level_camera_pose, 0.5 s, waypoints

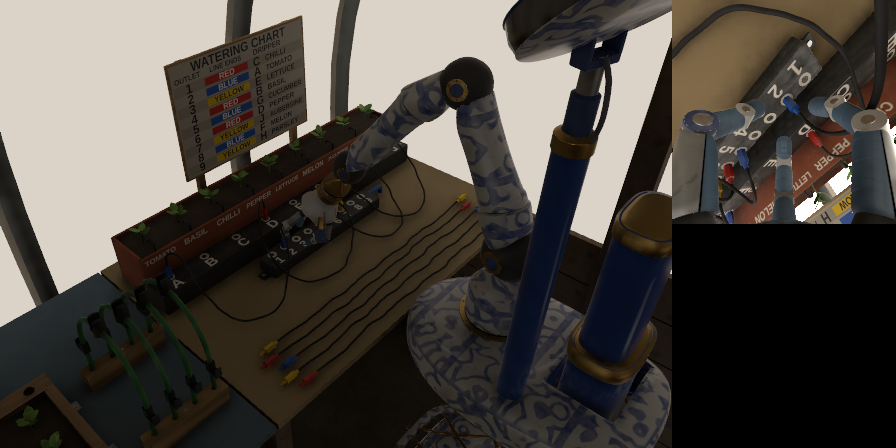R -101 934 1161, -48 86 18, -75 -51 42, 48, tips 0 -30 146, 31 18 147, -26 15 147. Base. Camera 1037, -1 62 79, 100 1 0
R475733540452586518425449542048t500500500i500500500m500500500 B500500500

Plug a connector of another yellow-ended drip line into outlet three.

R476725525461592507461477589044i496497500
